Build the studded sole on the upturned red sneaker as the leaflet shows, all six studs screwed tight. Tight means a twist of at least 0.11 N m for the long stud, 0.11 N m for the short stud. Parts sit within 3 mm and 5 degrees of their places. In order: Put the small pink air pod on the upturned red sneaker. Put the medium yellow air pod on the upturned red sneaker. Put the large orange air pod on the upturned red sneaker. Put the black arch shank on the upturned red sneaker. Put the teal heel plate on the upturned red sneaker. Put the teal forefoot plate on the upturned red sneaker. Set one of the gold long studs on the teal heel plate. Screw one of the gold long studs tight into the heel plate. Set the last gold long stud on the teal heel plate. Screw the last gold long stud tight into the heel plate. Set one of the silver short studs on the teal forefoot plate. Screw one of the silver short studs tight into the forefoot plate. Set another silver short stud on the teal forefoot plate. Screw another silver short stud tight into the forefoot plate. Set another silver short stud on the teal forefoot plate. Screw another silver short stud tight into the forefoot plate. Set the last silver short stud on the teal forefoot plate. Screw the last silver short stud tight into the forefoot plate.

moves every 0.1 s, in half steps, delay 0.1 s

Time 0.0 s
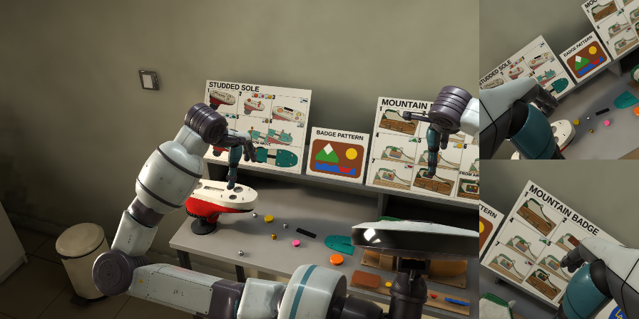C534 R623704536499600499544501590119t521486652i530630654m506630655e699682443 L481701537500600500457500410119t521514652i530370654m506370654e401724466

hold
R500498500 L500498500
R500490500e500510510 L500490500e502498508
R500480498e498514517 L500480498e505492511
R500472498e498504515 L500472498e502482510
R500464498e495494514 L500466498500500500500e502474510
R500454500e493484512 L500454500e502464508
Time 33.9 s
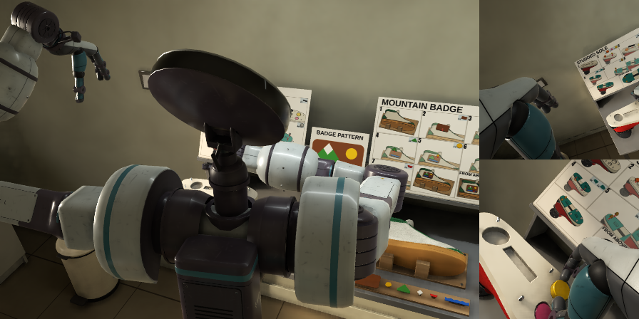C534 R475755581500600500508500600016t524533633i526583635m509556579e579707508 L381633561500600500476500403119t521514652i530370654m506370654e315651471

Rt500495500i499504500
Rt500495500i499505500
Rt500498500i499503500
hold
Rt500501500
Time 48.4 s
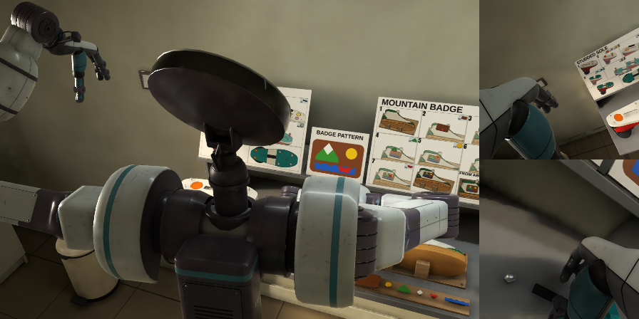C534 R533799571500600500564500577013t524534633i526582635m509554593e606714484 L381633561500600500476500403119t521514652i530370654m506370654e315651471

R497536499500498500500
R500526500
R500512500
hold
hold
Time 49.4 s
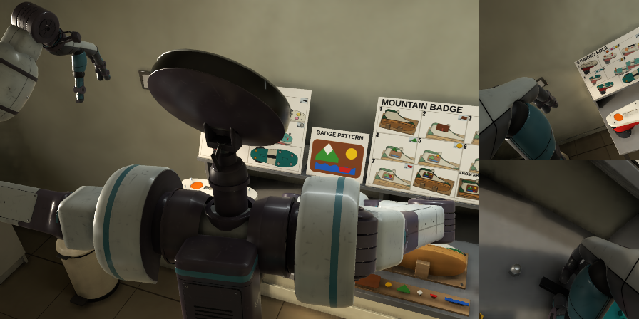C534 R533806571500600500563500577009t524538633i526579634m509554593e604717484 L381633561500600500476500403119t521514652i530370654m506370654e315651471

Ri501496501
Ri500496501
Rt500502500i500496501
Rt500503500i500496501
Rt500500499i500500501
Rt500502499i500499499m500500498
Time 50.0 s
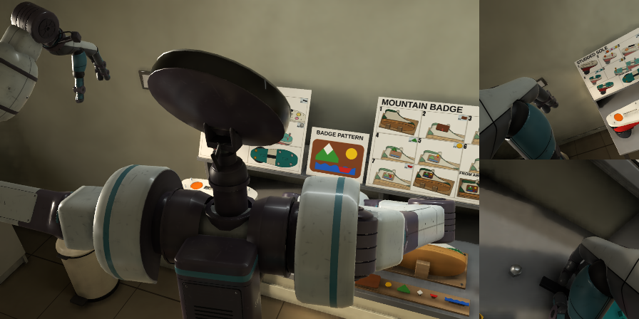C534 R533806571500600500563500577003t524540633i527573635m509554593e604717484 L381633561500600500476500403119t521514652i530370654m506370654e315651471

Rt500504498i500497498m500499496
hold
Rt501505498i501496499m500500496
Rt501505499m500500496
Rm500500496
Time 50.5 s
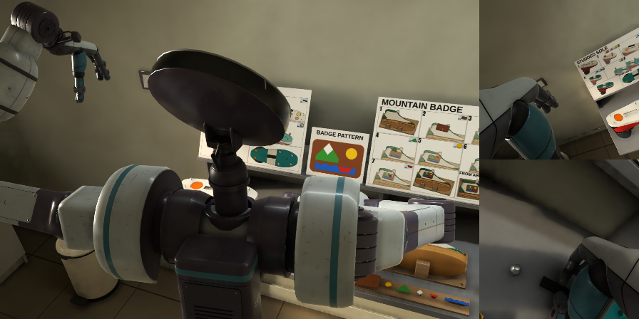C534 R533806571500600500563500577002t524541632i527573634m509554589e604717484 L381633561500600500476500403119t521514652i530370654m506370654e315651471

Rm500500496
Ri500495499m500500496
hold
Rm500500496
hold
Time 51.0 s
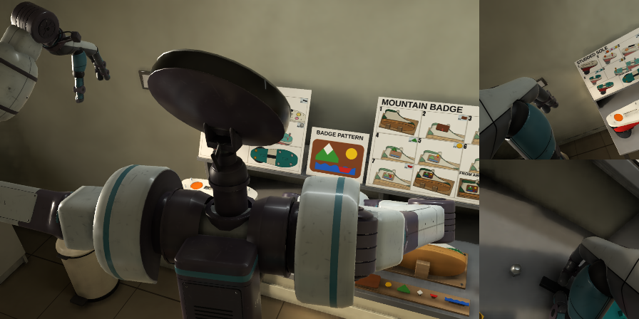C534 R533806571500600500563500577002t524541633i527573635m509554582e604717484 L381633561500600500476500403119t521514652i530370654m506370654e315651471

hold
Rm500502499
hold
hold
R499492498500500500500e505490504
R495474498
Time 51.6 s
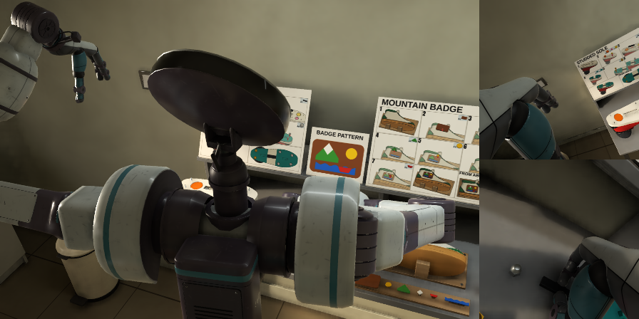C534 R532806571500600500563500577003t524541633i527573635m509556579e604717484 L381633561500600500476500403119t521514652i530370654m506370654e315651471

R488442502503498501500t500506498i501494498
R479418503504496503500e513468511
R463400504502494504500e507460521
R451394506501492502500e496462530
R441392509502492499500e486464537
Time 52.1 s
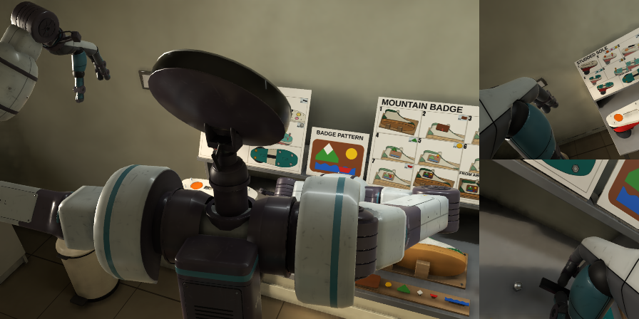C534 R526786572498600503561499580002t524541633i527572636m509556579e607710486 L381633561500600500476500403119t521514652i530370654m506370654e315651471

R438396511502492499500e477464542
R435398515502492499500e472462545
R432398517502490499500e465462549
R422408515500492500500e454466553
R414420517500492500500e441470555
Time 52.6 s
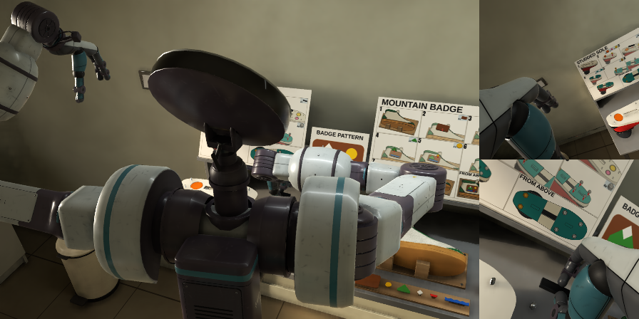C534 R509758576498600505554496584002t524542633i527572636m509556579e601700498 L381633561500600500476500403119t521514652i530370654m506370654e315651471

R399438523502494499500e422478558
R388460525502496499500e407486560
R381478524504496498500e398494555
R380490522503496496500e392498548
R383502518503496496500e391502539
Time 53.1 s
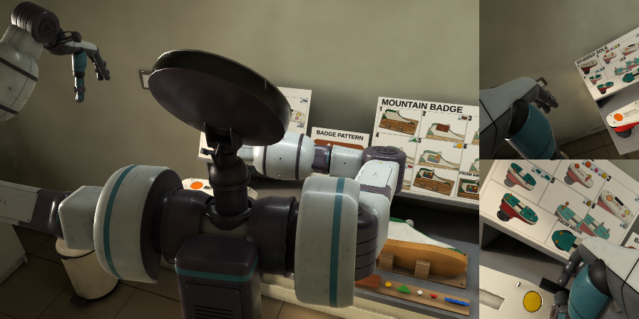C534 R480745582499600507550495587002t524542633i527572636m509556579e579695513 L381633561500600500476500403119t521514652i530370654m506370654e315651471

R388512516504494498500e398504530
R410526510504494498500e417508520
R434530509502496499500
R462526505502496499500
R480518502
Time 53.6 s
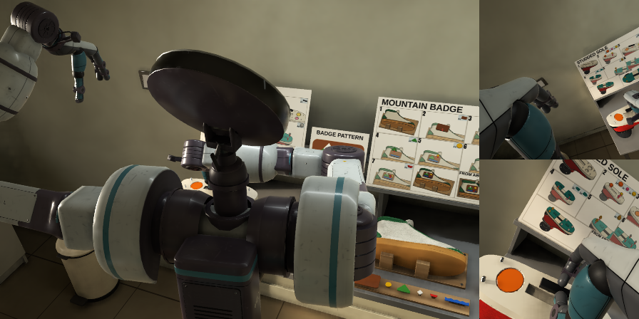C534 R456750585502600508546493588002t524542633i527572636m509556579e554697520 L381633561500600500476500403119t521514652i530370654m506370654e315651471

R494510501
hold
hold
hold
R496506497501504502500
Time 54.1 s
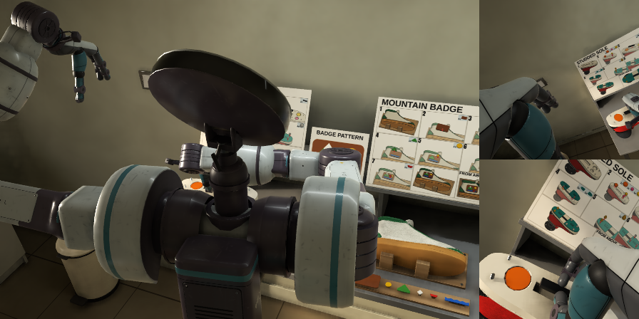C534 R454752585502600508545492589002t524542633i527572636m509556579e551698520 L381633561500600500476500403119t521514652i530370654m506370654e315651471

R494512497501506502500t502505498i501494496
R495512498
R498510501
R501508502
R500506500
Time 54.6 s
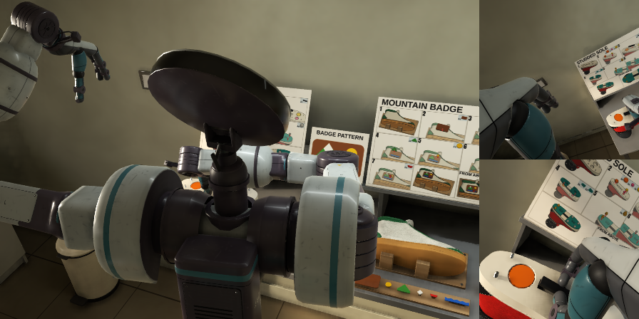C534 R453755585501600509548492588003t525541633i527572635m509556579e550700520 L381633561500600500476500403119t521514652i530370654m506370654e315651471

R500504500
R500506500
hold
hold
hold
R500500500
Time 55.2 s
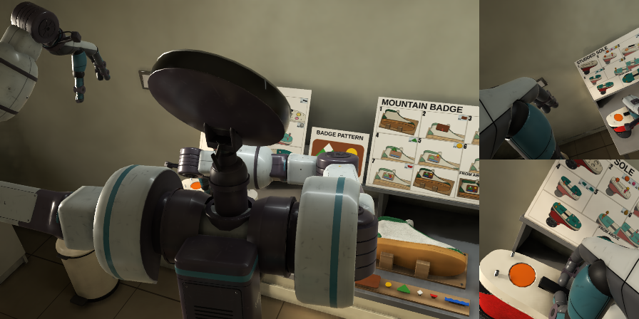C534 R453755585501600509548492588003t525541633i527572635m509556579e549700520 L381633561500600500476500403119t521514652i530370654m506370654e315651471

R500498500
R503498501500494500500
R503498501500490500500
R503500501
R500502500500498500500
hold
